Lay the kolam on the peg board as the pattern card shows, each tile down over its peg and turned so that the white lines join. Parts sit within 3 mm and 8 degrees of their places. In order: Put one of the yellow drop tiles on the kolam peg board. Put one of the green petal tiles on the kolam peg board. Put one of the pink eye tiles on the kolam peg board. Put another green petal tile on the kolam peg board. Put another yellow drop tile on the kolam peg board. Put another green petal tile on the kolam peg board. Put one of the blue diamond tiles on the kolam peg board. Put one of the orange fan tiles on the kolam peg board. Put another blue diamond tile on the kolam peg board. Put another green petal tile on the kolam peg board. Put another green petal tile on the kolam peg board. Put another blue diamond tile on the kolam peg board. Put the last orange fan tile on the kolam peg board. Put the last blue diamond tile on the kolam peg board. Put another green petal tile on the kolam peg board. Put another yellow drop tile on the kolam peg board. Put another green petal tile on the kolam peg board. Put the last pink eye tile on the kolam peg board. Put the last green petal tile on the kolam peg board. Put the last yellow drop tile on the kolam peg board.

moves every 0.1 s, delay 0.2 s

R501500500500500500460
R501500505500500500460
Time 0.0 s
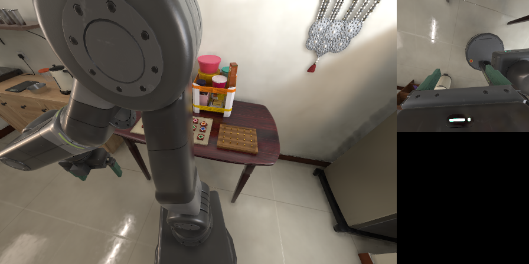C545 R415617311500600500599500512110e488507287

R500501512500501500460
R502503525500502500500
R504505542500503500500
R511506557500503500462
R518507567500503500500
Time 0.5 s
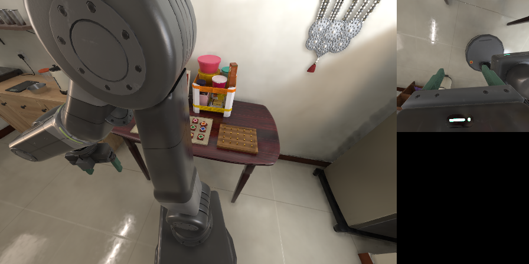C545 R415618319500600500600500510081e486507288

R529507572501504500500
R538507575501504500500
R549507574501504500500
R558507571502504500500
R566507564502504499500
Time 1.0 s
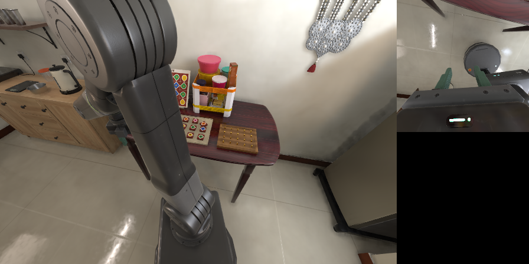C545 R430622356500600499600501503053e478508298

R572507558501503499500
R575507550501503499500
R576507542501504499500
R574507534501504499500
R572507529501504499500
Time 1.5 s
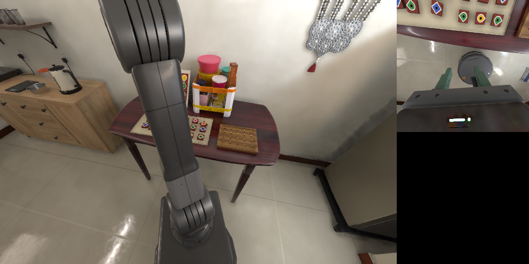C545 R467626387499600499600501496053e480511314

R569507523501504499500
R565507518501504499500
R560506514501504499500
R556506512501503499500
R552507510500503499500
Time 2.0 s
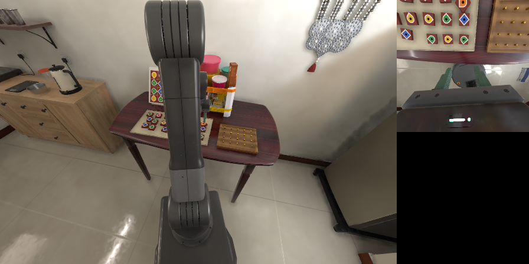C545 R504631401499600500599501488053e490515328

R549507508500504499500
R544506507501504499500
R538506506501503499500
R528505504500503499500
R518503502
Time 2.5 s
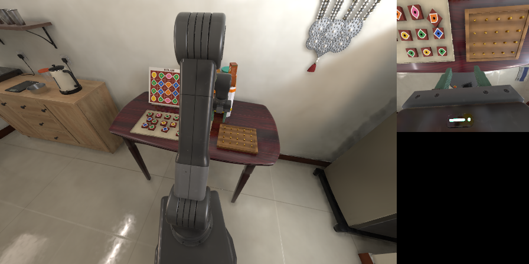C545 R530635406499600500598501482053e501520337

R508501500500501499500
hold
R500499499
hold
hold
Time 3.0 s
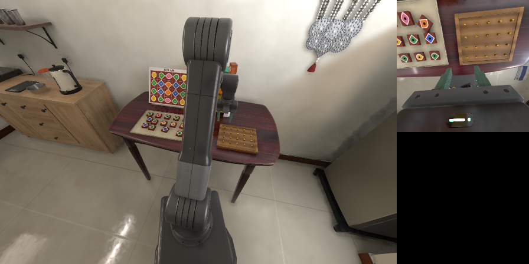C545 R537636407500600500598500479053e505522340

hold
hold
R499498498
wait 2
R499499498
hold
R499499499 B501501500
B509504500
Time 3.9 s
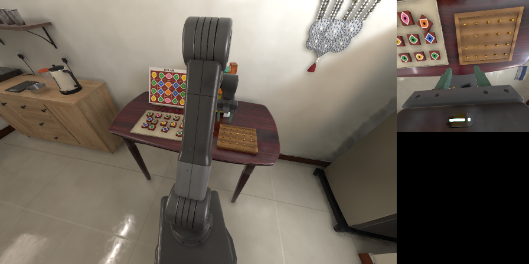C545 R537636407500600500598500479053e505522340

B523510500
B537516500
B545520500
B547520500
B543518500
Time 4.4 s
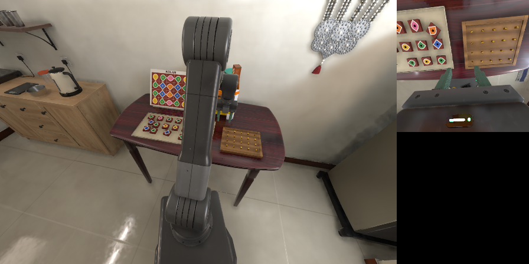C545 R537636407500600500598500479053e506522338

B534514500
B520509500
hold
hold
hold
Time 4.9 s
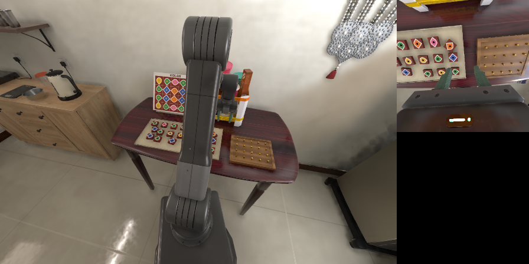C545 R537636406500600500598500479053e506522338

hold
hold
hold
hold
R494502500500496500500
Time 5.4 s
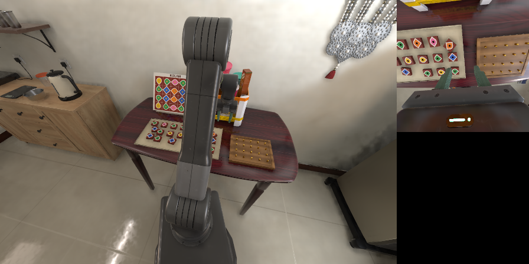C545 R537636407500600500598500479053e505522340

R487507501500490500500
R477513502500480500500
R467518503500472500500
R460522504500467500500
R457524505501464500500
R457527505501463500500
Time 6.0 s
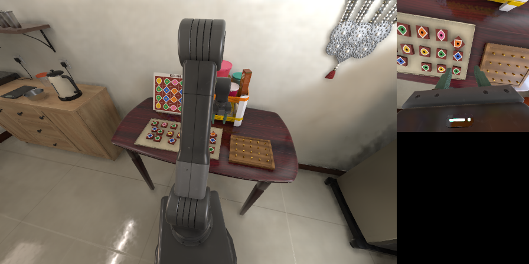C545 R527641409500600499600500507053e501523343

R457529505500464500500
R457533505500464501500
R457536505500464501500
R459536505500466500500
R464533504501469500500
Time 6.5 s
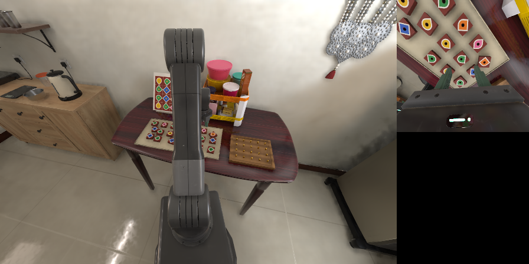C545 R504657412500600500572500569053e490529352

R474524503501477501500
R484515501500487501500
R493506500500494501500
hold
hold
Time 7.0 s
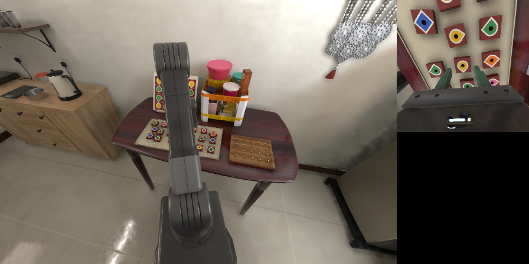C545 R488673414500600500531500595053e480538361

hold
hold
R501500500
hold
hold
hold
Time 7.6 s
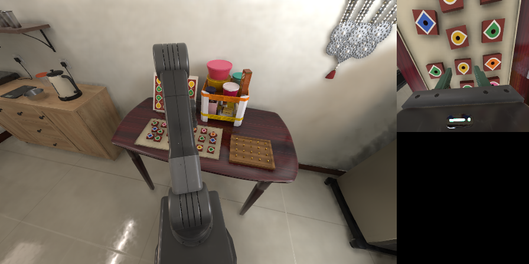C545 R487674414499600500529500596053e480539362

R501502499
R501506499
R501508499
R500507499
R500506499
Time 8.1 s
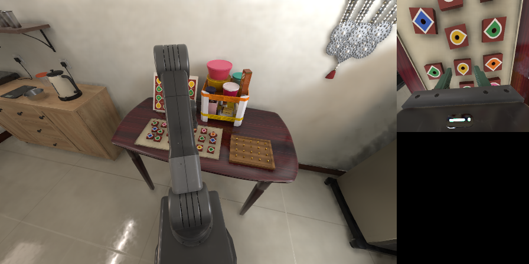C545 R487676414499600500529500596053e480540363

R500505499
R500503499
hold
hold
R500499500500500500482
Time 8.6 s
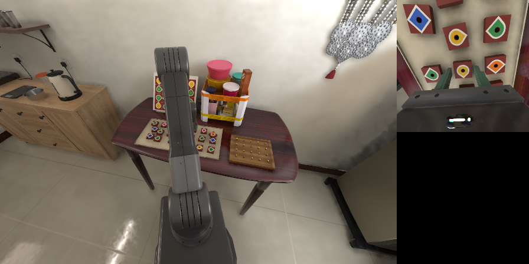C545 R487678414499600500529500596053e480542365

hold
hold
hold
hold
hold
hold
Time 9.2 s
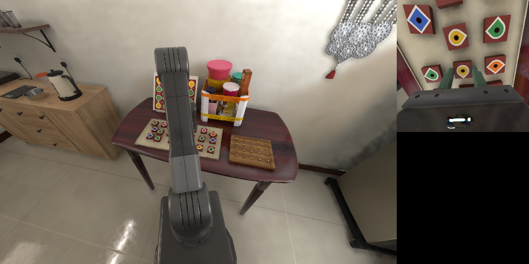C545 R487678414499600500529501596043e480542365

hold
R500485499501500500490
R502471499
R508468498500504500500
R518474497499510500500
R535482496500519500500
R550488495500528500500
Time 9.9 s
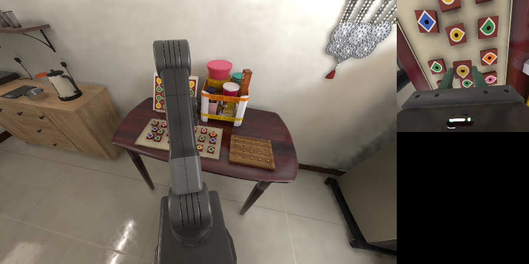C545 R490668414500600500534500594043e482536359

R560494494500534500500
R564498493500536499500
R566501493500536499500
R566503493500537499500
R566506493500537500500
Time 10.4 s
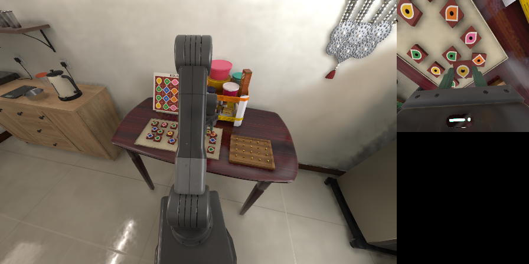C545 R519664411500600500580500560043e497533356

R565508493500537500500
R561509493500535499500
R555509494500531499500
R540506496500522499500
R523504497500513499500
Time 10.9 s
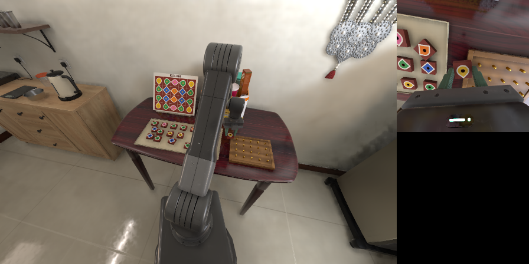C545 R554668408500600500600500496043e518538358

R509501498500506499500
hold
hold
hold
hold
hold
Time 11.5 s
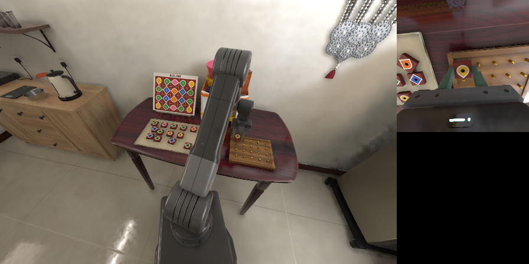C545 R564669407500600500598500478043e525541359

R498499499
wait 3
R500500499
R500502499
R499504499
R499504499
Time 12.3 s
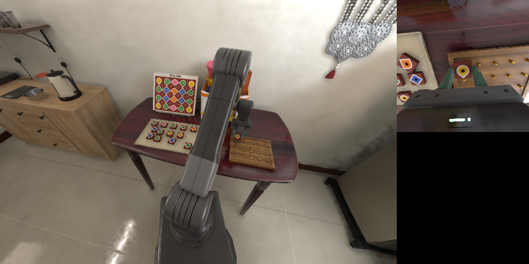C545 R564670407500600500598500478043e525541359

R499505499
R499505499
R499505499
R499505499
R500505499
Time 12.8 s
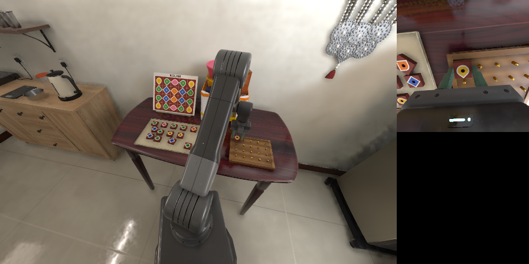C545 R563673407500600500598500478043e525543360

R500503499
R499501499
hold
hold
R500499499500500500514
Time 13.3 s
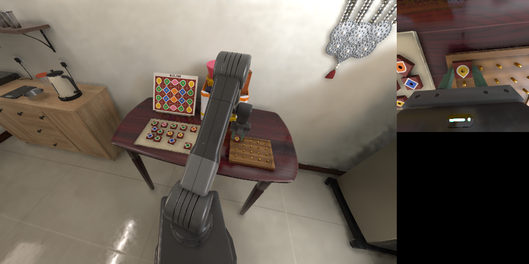C545 R563675407500600500598500478043e526544362

R500499499500500500511
hold
hold
hold
hold
hold
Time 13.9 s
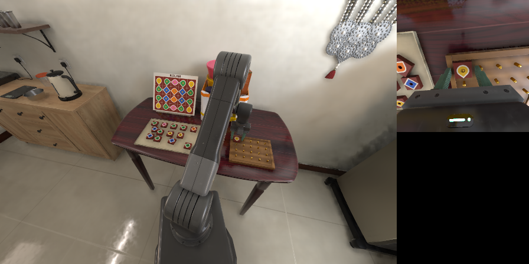C545 R564675407500600500598500478054e526545362

hold
R497490500
R494481501500502500500
R482479505500509500500
R467483509500517500500
R453487515500524500500
R444492518500528500500
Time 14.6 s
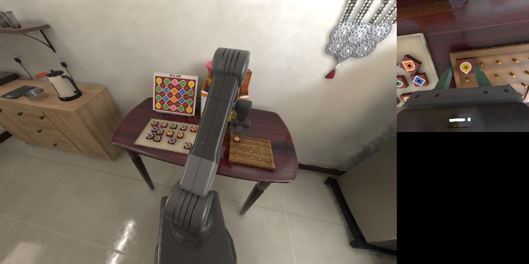C545 R560669408500600500596500472054e522541359

R439496519500531500500
R438498519500532500500
R439499519501532501500
R439500519501532501500
R439502519500532501500
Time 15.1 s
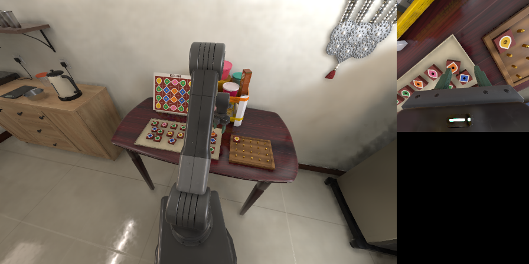C545 R530665418501600500569499428054e505538361

R438505520500532500500
R439509520500532500500
R440512519501531501500
R443513518501529501500
R449513516501527500500
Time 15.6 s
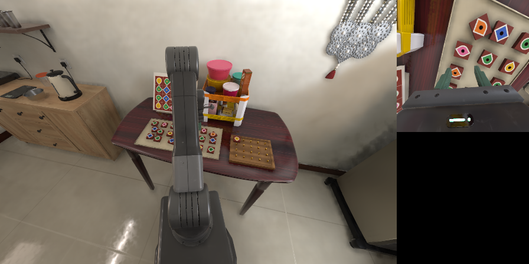C545 R497668429501600499515499401054e486542366

R463510511500520500500
R478506506500512501500
R491503503
hold
hold
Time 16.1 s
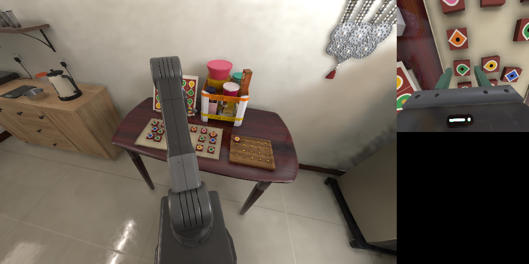C545 R474674437501600499473499404054e473550370

hold
R500499499
hold
R501499499
hold
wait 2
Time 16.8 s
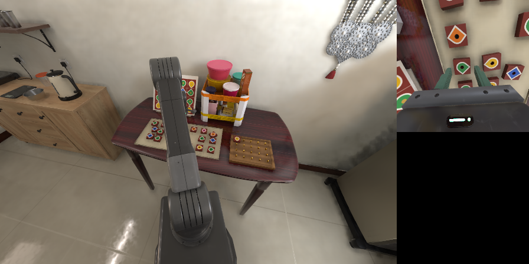C545 R473674437500600500473500404054e473551371

R501504499500501500500
R501509500
R501509500
R500506499
hold
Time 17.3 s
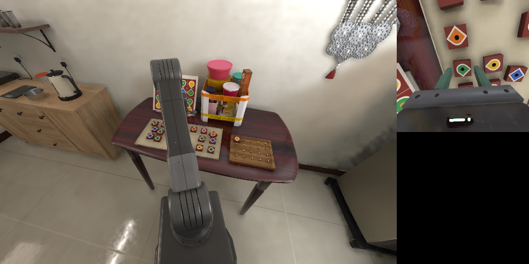C545 R473677437500600499472499404054e473552372

hold
R501499500501500500481
hold
R500499499500500500500
hold
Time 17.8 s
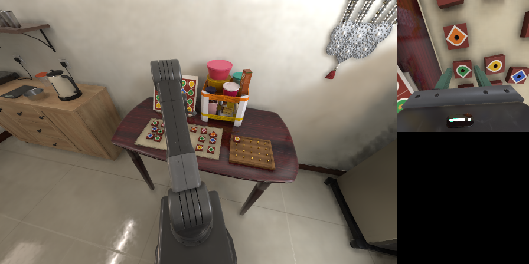C545 R473678437500600500472500404054e472553372

R500500499
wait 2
R501485499
R502471499
R508468497500497500500
R517474494500492500500
